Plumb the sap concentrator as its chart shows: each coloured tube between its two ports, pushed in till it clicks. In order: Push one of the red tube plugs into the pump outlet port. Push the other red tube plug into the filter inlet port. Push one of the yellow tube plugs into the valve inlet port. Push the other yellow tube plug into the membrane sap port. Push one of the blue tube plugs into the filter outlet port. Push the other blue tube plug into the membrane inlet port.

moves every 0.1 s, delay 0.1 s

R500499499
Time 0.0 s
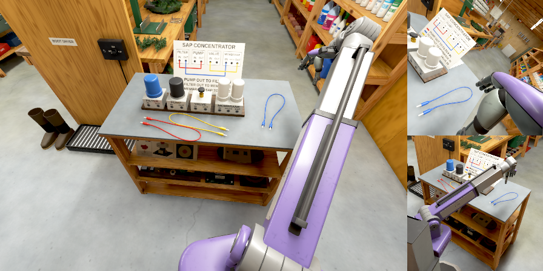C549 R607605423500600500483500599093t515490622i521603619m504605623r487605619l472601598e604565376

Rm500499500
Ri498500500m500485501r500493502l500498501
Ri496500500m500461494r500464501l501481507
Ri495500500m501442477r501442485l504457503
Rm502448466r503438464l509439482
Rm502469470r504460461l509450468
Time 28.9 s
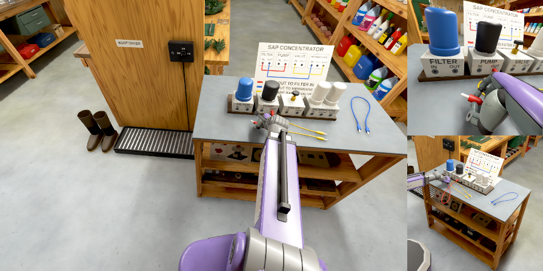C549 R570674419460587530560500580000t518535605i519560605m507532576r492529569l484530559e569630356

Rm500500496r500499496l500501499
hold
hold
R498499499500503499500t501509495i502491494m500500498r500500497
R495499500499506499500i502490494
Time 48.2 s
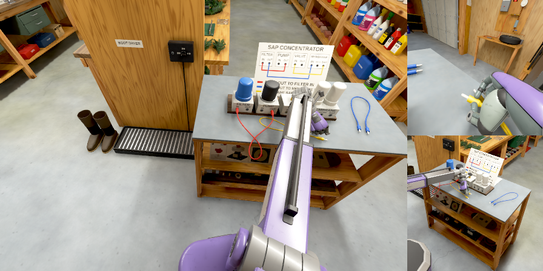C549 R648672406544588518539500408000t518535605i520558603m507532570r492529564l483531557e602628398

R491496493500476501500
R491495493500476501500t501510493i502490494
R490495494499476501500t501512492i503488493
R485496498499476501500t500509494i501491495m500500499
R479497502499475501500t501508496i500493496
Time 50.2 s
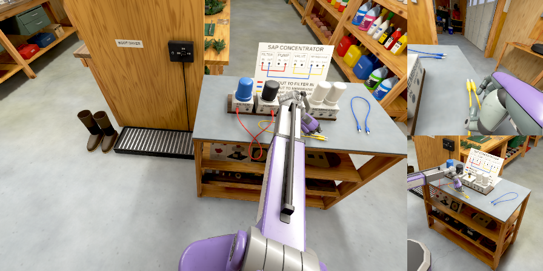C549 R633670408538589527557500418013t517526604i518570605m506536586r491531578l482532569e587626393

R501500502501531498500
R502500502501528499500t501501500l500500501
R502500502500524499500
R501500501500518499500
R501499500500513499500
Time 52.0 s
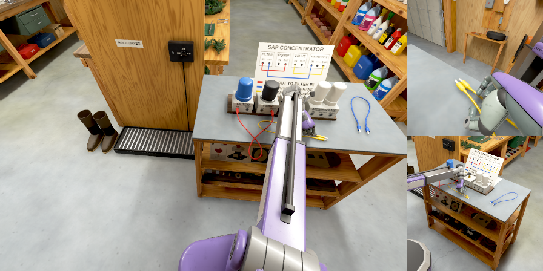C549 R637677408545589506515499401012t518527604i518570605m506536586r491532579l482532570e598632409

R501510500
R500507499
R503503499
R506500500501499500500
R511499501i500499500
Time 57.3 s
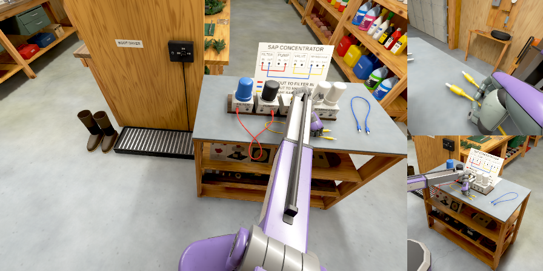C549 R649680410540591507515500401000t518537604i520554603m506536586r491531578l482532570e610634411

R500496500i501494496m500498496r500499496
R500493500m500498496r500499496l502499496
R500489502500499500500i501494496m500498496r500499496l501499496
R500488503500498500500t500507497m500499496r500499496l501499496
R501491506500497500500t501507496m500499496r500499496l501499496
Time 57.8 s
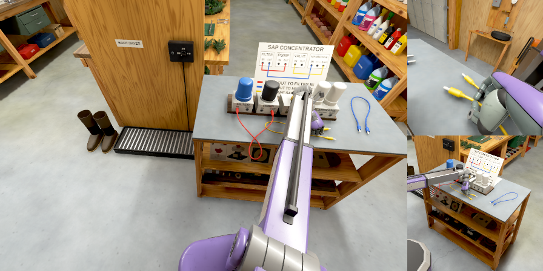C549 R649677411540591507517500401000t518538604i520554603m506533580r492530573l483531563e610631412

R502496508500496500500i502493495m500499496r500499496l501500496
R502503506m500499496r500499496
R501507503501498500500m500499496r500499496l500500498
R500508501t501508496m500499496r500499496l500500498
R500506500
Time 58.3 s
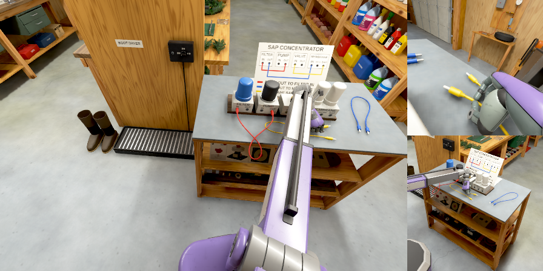C549 R650679414540591509521501402000t518538604i520554603m507532574r492528568l483530558e610632413

R500504499t501503497i501498497m500501502r500501500l500500502
Rt500496500i499507501m500502506r500500504l500501505
Rt500490500i498514502m500504513r500502509l499502511
Rt500489502i498514503
Rt500492502l499501506
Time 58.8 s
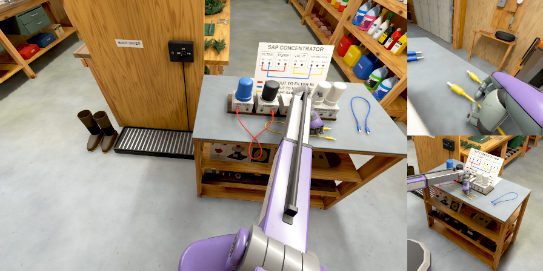C549 R650680414540591509521501402005t518530604i518565605m507535584r492530575l482531566e610633413

Rt500497500i499503500m500501503r499501503
Rm500501501r499501502l500501502
R500498499l500501502
R500494499
R500489499
R501484499500503499500l500500501
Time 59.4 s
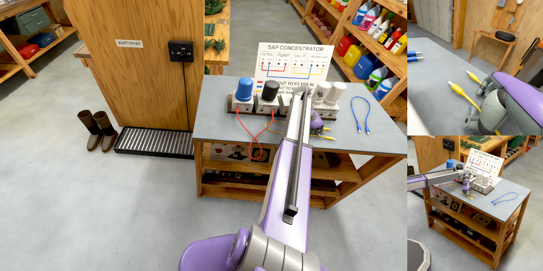C549 R650679414540591509521501402010t518527604i517569605m507536586r491531578l482533569e610632413

R503482498500506498500
R507484496500511497500
R509488494500514497500
R509491495500513497500l501500501
R507493496500510498500
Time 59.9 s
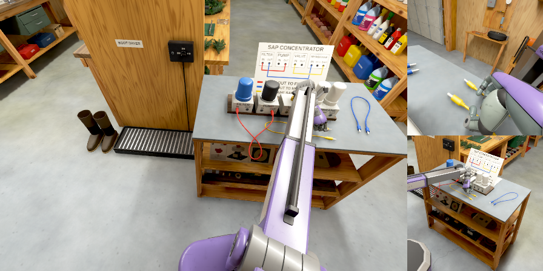C549 R653672412544590502504500400010t518527604i517569605m507536586r491531578l482532570e615627416

R504496497500506498500
R501498498500503499500
hold
hold
hold
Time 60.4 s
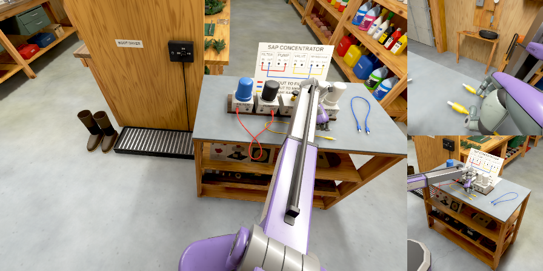C549 R654671411546589499498500400010t518527604i517569605m507536586r491531578l482532570e617627417

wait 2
R503501500500498500500t499496500i499503500
R508504501500495499500
R514508502500492498500i500503500
R516510503500490497500t500499500i500501500
R516512503500490497500
R512513503501492497500
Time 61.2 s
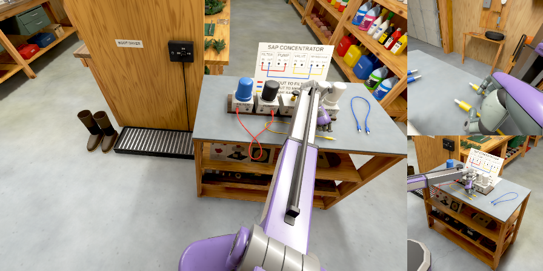C549 R660674413548588504509500400016t517524604i517572605m507536586r491531578l482532570e618631415

R507512501501495498500
R503511500
R501508499
R500506499
hold
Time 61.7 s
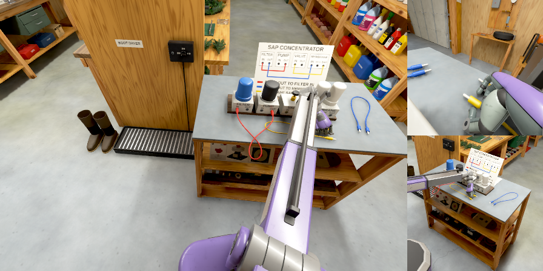C549 R663680414549587508515500401016t517524604i517572605m507536586r491531578l482532570e619636414

hold
Rt500502500i499499501
Rt500505500i500496501
hold
Rt500504500i500496500
Ri500496500
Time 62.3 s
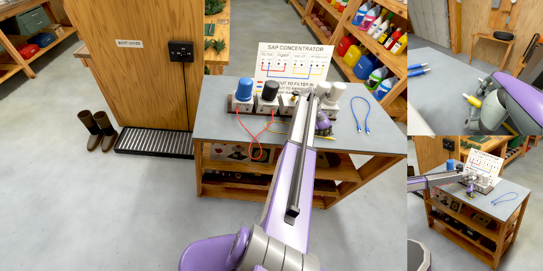C549 R663680414549587508515500401010t517528604i518568605m507536586r491531578l482532570e619636415

Rt500502500i500496500
Rt500502500i500496500
Rt500503500i500496500
Rt500503500i501496500
Rt500503500i501495499
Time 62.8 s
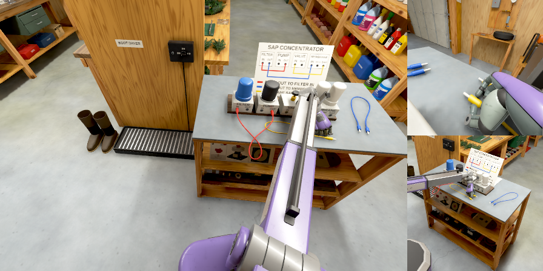C549 R662680414549587508515500401004t518531604i518563605m507536586r491531578l482532570e619636414

Ri501495499
Rt500501499i500498499
Rt500505497i501495497m500499497r500499496l501500498
Rt501510495i502491494m500498496l501499496
Rt501509496m500498496r501499496l502499496
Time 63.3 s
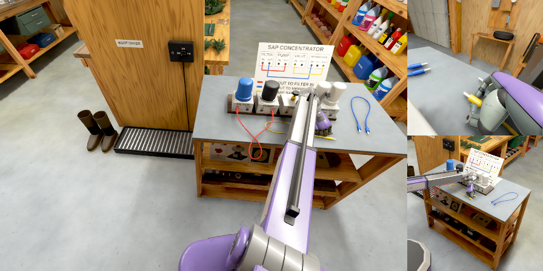C549 R662681414549587508515500401000t518533603i519560604m507536585r491531577l482532569e619636414

R500495499t500506498i501493497m500498496r501499496l502499496
R500491499t500504499i500494498m500498496r500499496l502500496
R499484499i500494497m500499496r500499496l501499496
R499481499m500499496r500499496l501499496
R499485499m500499496r500499496l500499496
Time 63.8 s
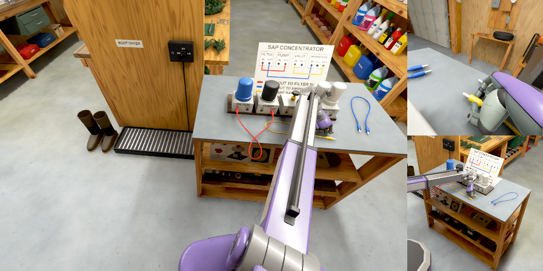C549 R662677414549587508515500401000t518535604i519560605m507533579r492529572l484531562e618632414

Rm500499496r500499496
Rm500499496r500499496
Rm500499496r500499496l500501499
hold
Rm500500497r500500497l500501499
hold
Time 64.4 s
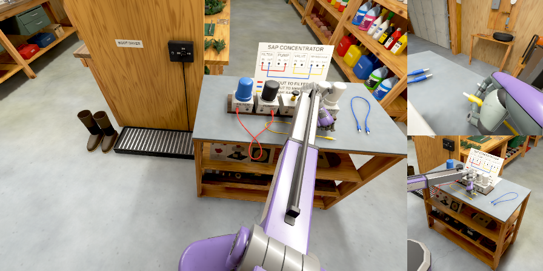C549 R662674414549587508515500401000t518535604i519560605m507532570r492528565l483531557e618631414

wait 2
R497498499500497500500t501507496i502491495m500501500r500501498
R493498499500494501500i502490494
R486497499500490501500t501509495i502489494
R480497499500486501500
R475497499499481501500m500500499r500500498
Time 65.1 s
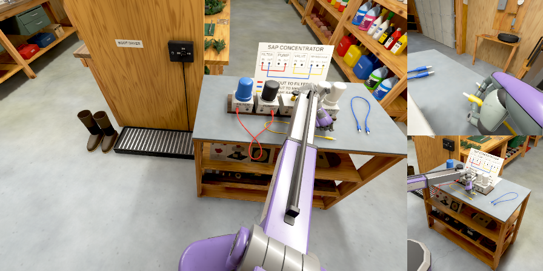C549 R658674414547587514527500404000t518535604i519560604m507533570r492529564l483531557e612630410

R471497499499477501500
R468497499499476502500
R468496499500476502500
R470496499499477502500
R471496500499477501500
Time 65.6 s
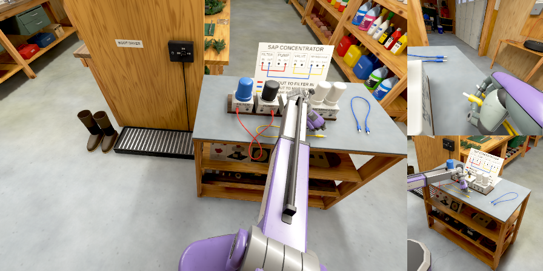C549 R643673414536589529562500422000t518535604i519560605m507533570r492529564l483531557e595628397

R470497500499477501500t501509495i502489493
R469497499499476501500t501508496i502490494
R470497499499477502500
R472497499499477502500t501510494i503488492
R471497500499477501500t501508495i502490494
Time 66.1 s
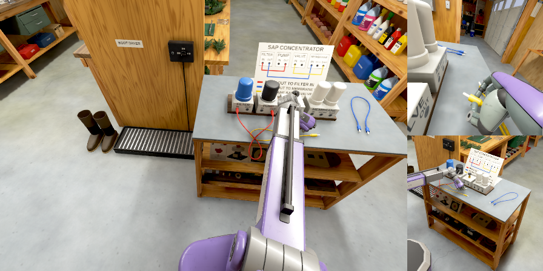C549 R628672415521590538587500451000t518535604i519560605m507533570r492528564l483531557e583626383

R470496500499477501500
R471497501499478501500t501510495i501488493
R475499503499480501500t501509495i502489493
R481501506499484500500t501508496i502490494
R488502509499489500500
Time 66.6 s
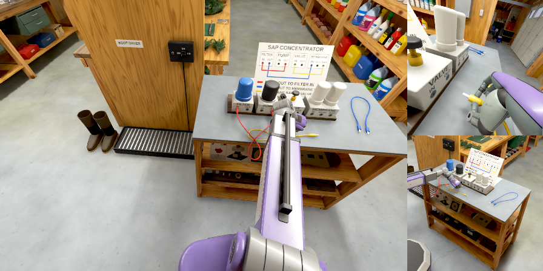C549 R614671417507591540599500485000t517535604i519560604m507533570r492528564l483531557e575625374

R494503509
R498503508500498501500
hold
hold
hold
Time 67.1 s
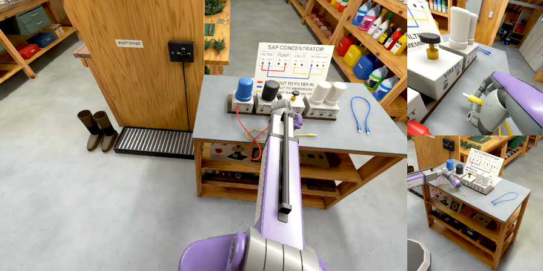C549 R613672420504591540599500489000t517535604i519560604m507533570r492528564l483531557e575626375

hold
hold
hold
hold
hold
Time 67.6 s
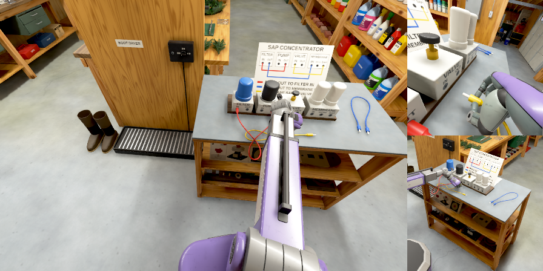C549 R613672420504591540599500489000t517535604i519560604m507533570r492528564l483531557e575626375

hold
hold
R500499504
R500498509
R500498516
R500498520
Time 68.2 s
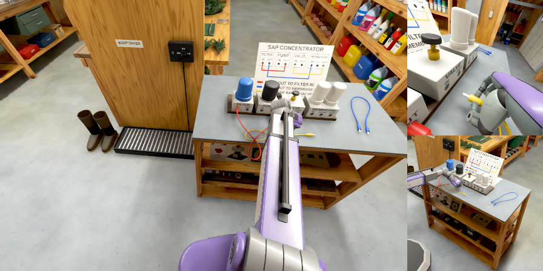C549 R613672422504591540599500489000t517535604i519560604m507533570r492528564l483531557e575626379

R500498518
R500498514
R500498510
R501499508
R501499506
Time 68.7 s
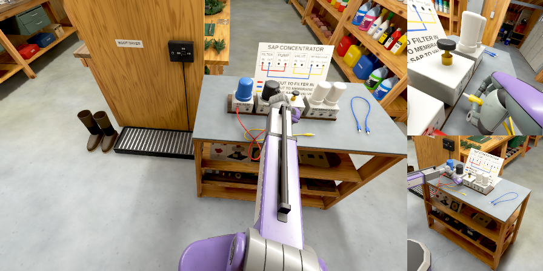C549 R613672430504592540599500489000t517535604i519560604m507533570r492528564l483531557e576626386

R501499505
R501499504
R502500503
R502500503
R502500503t502509495i502489494
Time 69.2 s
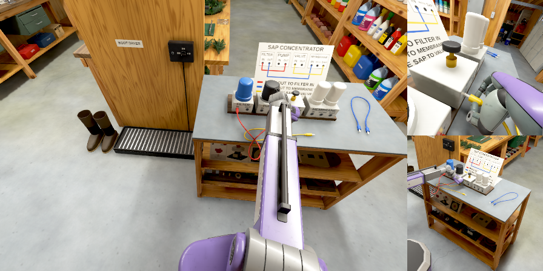C549 R614672432504591540599500489000t517535604i519560604m507533570r492528564l483531557e577626388

R501500503500499500500t503511493i503487492
Rt504513493i503485491
Rt504515491i504484489
Rt504517490i504482488
Rt504518488i504481486
hold
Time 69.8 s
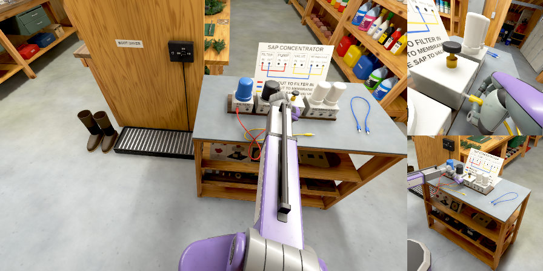C549 R614672433504591540599500490000t517536603i519559604m507532570r492528564l483531557e577626388

hold
R501501505t504518489
R502502509500500499500
R502502511
R501501511
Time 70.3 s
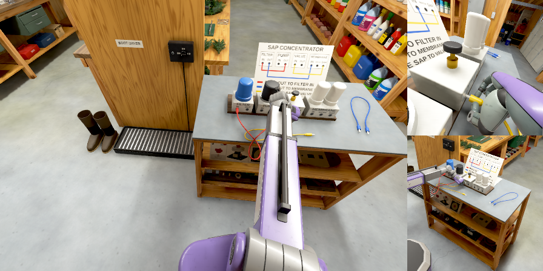C549 R615672435505591540599500490000t516536603i519559604m507532570r492528564l483531557e577626390

R501500511
R501501512
R500501512
R500500512
R500500513
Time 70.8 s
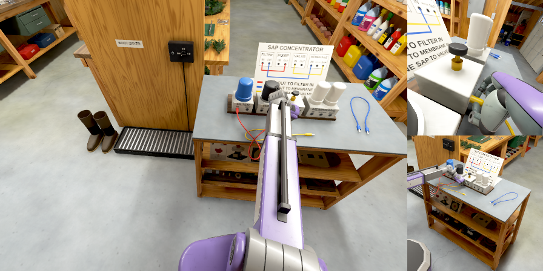C549 R614674435505591541599499489000t514536603i519559604m507532570r492528564l483531557e576628390

R500501513
hold
R500502509
R500502505
R499502501
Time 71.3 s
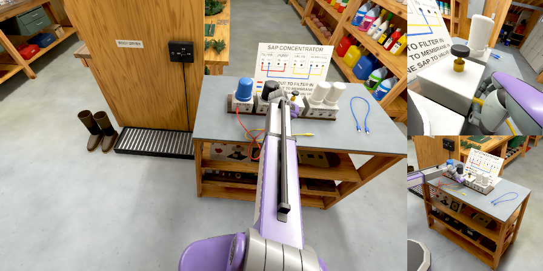C549 R614673436505591541599499489000t514536604i519558603m507532570r492528564l483531557e576628391

R499502498
R499502497
hold
R499501499t503518487
R499501499
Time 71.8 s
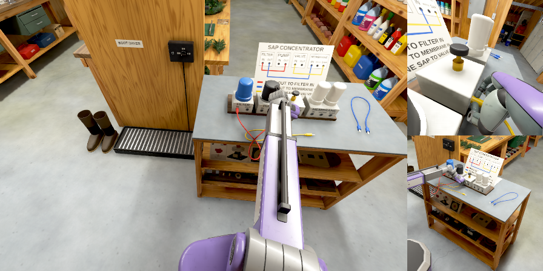C549 R615672437505591540599500490000t516536604i520558603m507532570r492528564l483531557e577626392

hold
hold
R500499499
hold
hold
hold
R500499499
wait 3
Rt502514492i502487492
Rt500504498i500496498r500500499
Rt500499500i500501500r500500499
Rr499500500
Rt500499500r499500500
Rt500499500i500501500r500500499
Rt500496499i499503500r500500499
Rt501493500i499507501m500501506r500500503l500500502
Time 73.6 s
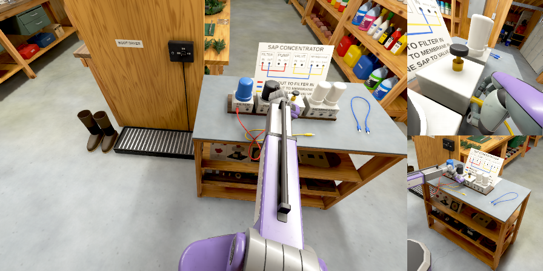C549 R615672437505591540599500490000t516534605i519561604m507532570r492528564l483531557e578626392

Rt501493500i498507501m500502509r499501506l500500508
Rt501497499i499504501m500502509l500500506
Rt501499499m499503509r499502509l500501509
R499497497i500501500m499502505l500501505
R499493494500501500500i500501500r500502506l500501505
